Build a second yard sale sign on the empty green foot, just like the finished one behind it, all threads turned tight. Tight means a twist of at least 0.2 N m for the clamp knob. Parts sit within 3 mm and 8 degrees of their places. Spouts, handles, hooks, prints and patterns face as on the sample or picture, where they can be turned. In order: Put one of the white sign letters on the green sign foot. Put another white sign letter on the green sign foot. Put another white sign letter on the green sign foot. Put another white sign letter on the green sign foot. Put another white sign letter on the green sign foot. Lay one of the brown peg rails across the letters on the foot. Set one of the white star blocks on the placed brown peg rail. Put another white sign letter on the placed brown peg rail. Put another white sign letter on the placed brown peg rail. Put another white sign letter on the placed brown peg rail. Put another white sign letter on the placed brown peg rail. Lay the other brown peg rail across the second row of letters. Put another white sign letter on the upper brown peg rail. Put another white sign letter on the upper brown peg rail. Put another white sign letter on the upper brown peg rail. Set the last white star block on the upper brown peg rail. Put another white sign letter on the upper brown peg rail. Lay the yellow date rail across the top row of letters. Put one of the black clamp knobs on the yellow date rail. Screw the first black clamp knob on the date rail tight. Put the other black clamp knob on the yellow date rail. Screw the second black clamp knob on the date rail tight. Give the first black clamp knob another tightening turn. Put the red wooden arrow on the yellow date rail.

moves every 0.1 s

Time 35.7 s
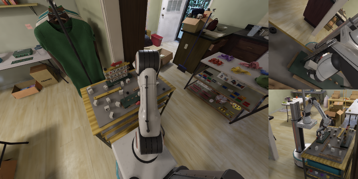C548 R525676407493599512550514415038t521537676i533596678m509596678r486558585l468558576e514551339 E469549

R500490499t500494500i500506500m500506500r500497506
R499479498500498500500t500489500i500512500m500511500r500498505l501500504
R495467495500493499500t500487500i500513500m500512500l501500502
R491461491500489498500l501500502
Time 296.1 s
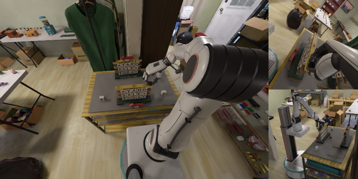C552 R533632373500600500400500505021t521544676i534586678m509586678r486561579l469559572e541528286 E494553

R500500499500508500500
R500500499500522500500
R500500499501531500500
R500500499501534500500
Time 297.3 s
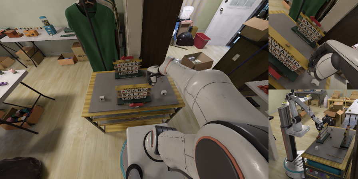C552 R534633373504600500474501597021t522545676i534587678m509587678r486561579l469559572e533529249 E494553

R501502494501509485500
R498504490497511488500
R502505488495519489500t500512496i497487496
R511501492497528489500
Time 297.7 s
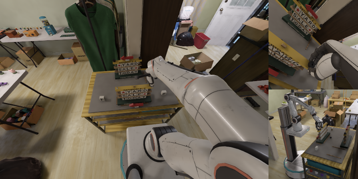C552 R535632370522597494500506600020t522545676i534589678m509585677r486561579l469559572e538529245 E494553

R510500498500540495500t501513496i498489497
R503500503505551504500m500497499
R498500507510560510500t498514496i498487496
R497499510514563512500
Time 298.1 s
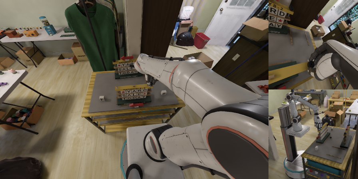C552 R534632372505600494571501570019t521546676i534589678m509585677r486561579l469559572e539527257 E494553

R497499508512554507500
R498499503504542501500
R499500502500536499500
R499501502499534499500
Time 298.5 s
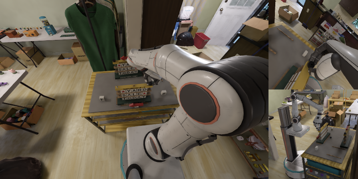C552 R533633373500600501599500513019t518546676i534587678m509585677r486561579l469559572e534526273 E494553

R499502501499534499500t505513497m500495499
R500503501499534500500
R500503501499534500500
R501502501499534500500
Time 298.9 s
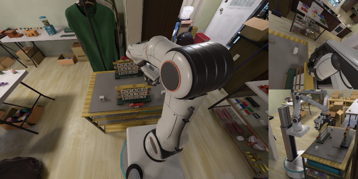C552 R533633373500600501592500462019t520545676i534587678m509585677r486561579l469559572e529529289 E494553

R501501501499534500500
R501501501500534500500
R502501501500533500500
R502501500500534501500
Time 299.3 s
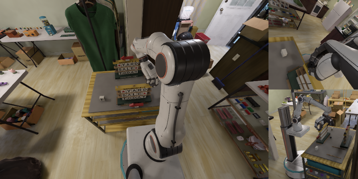C552 R533633373501600501561500421019t520545676i534587678m509584677r486561579l469559572e528533301 E494553

R502501500499534501500t505514496i497489497
R503501500499534500500
R503501500500534500500
R503500499500534500500
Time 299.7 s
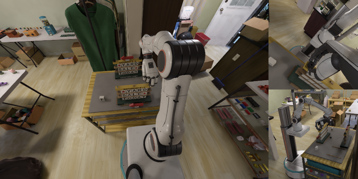C552 R533633373501600500514500401019t520544676i533587678m509584677r486561579l469559572e532536308 E494553

R503500499500534501500
R503500499500535501500
R503500498500534501500
R503500498500527500500t506515496m500498499
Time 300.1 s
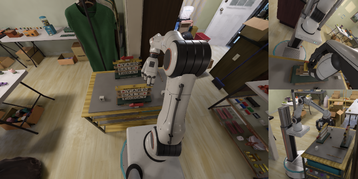C552 R533633373500600500464500407019t520544676i533587678m509584677r486561579l469559572e536537309 E494553

R503500498501513500500
R502500498501503501500
hold
hold
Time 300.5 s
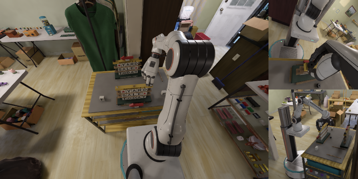C552 R533633373500600500458500409020t520544676i533587678m509584677r486561579l469559572e538536308 E494553

R501499499500500500500
hold
hold
hold
R502500498500501500500t503509498i499493498m500499500
